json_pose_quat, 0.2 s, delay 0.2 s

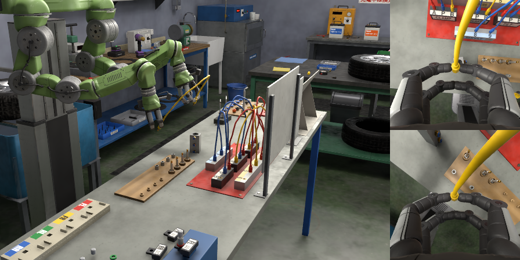R 461 42 152, 13 12 -98, 66 -75 0, 9, tips 19 -13 131, 18 12 131, -18 4 129, -18 -6 129. L 532 238 221, 38 3 -92, 7 -100 0, 9, tips 18 13 130, 18 -12 130, -18 -5 129, -18 5 128. Base. Camera 1338 -1328 720, -43 84 -34, 89 45 1
{"right": {"position": [0.461, 0.042, 0.152], "rotation": [0.033, -0.931, -0.353, -0.082], "gripper": 0.009, "thumb": [0.019, -0.013, 0.131], "index": [0.018, 0.012, 0.131], "middle": [-0.018, 0.004, 0.129], "ring": [-0.018, -0.006, 0.129]}, "left": {"position": [0.532, 0.238, 0.221], "rotation": [0.007, -0.980, -0.034, -0.196], "gripper": 0.009, "thumb": [0.018, 0.013, 0.130], "index": [0.018, -0.012, 0.130], "middle": [-0.018, -0.005, 0.129], "ring": [-0.018, 0.005, 0.128]}, "base": [0.000, 0.000, 0.000]}

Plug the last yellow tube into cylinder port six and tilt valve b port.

{"right": {"position": [0.470, 0.020, 0.165], "rotation": [0.029, -0.943, -0.323, -0.078], "gripper": 0.000, "thumb": [0.019, 0.007, 0.118], "index": [0.017, -0.017, 0.106], "middle": [-0.018, -0.022, 0.107], "ring": [-0.018, 0.020, 0.107]}, "left": {"position": [0.491, 0.221, 0.196], "rotation": [0.044, -0.949, -0.157, -0.271], "gripper": 0.000, "thumb": [0.018, -0.005, 0.117], "index": [0.016, 0.016, 0.108], "middle": [-0.018, 0.019, 0.108], "ring": [-0.018, -0.019, 0.109]}}
